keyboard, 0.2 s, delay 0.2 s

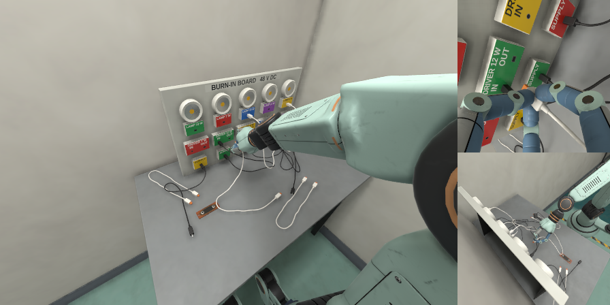R 40 364 507, -30 65 70, 21 76 -62, 6, tips 0 -8 142, 12 4 144, -12 3 144. Base. Head -31 39. Camera 1344, 0 63 78, 100 0 0

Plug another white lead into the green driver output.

> a6 f8 w14 k1 q2 l1 x6 index 0 1 -1
